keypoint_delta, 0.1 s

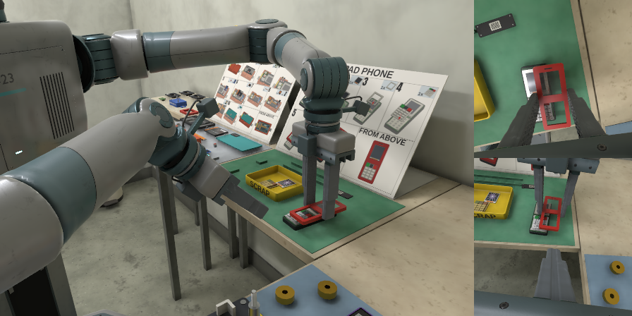R 26 334 575, 62 71 34, 47 0 -88, 0. L 151 380 658, 1 100 0, 47 -1 -88, 48. Base. Camera 422, -1 38 93, 100 4 0

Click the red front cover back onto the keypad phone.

R500500500501500500501500500 L490505521494501510503500492
